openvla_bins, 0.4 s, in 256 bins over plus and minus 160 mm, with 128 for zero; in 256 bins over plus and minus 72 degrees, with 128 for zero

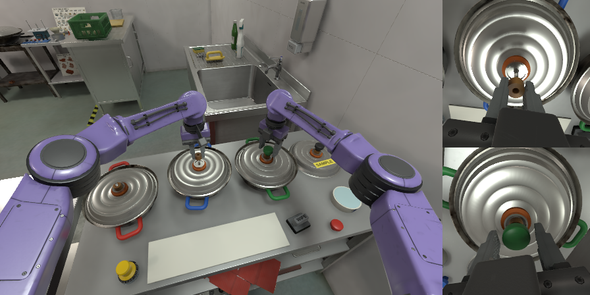R 187 6 751, 0 72 70, -69 -50 52, 54. L -87 24 710, 1 72 69, 98 -14 14, 24. Base. Camera 682, 0 -72 -70

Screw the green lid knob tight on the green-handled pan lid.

128 129 128 128 67 68 147 128 128 128 128 128 128 0 128 128 128
